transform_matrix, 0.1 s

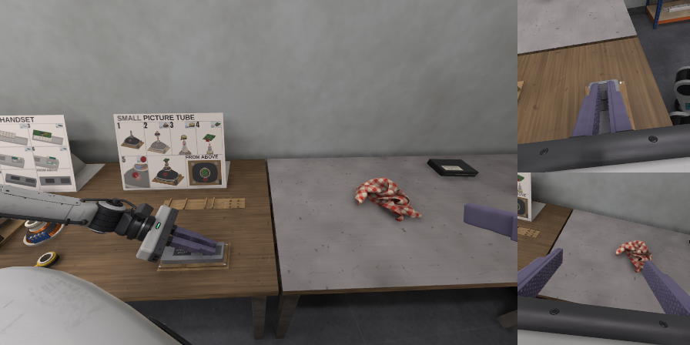R 426 -186 370, 70 46 -54, 56 -83 1, 128. L 334 285 51, 39 -72 -57, -88 -48 0, 12. Base. Head 27 39. Camera 146 39 547, 69 35 -63, 45 -89 0
right matrix: 0.443 0.559 0.701 0.426 0.312 -0.829 0.464 -0.186 0.840 0.013 -0.542 0.370; gripper: 0.128
left matrix: 0.273 -0.878 0.394 0.334 -0.500 -0.479 -0.721 0.285 0.822 0.000 -0.570 0.051; gripper: 0.012
base: 0.000 0.000 0.000
head: 0.471 0.681

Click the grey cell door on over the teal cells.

left matrix: 0.273 -0.878 0.394 0.334 -0.500 -0.479 -0.722 0.285 0.822 0.000 -0.569 0.048; gripper: 0.006
head: 0.473 0.680
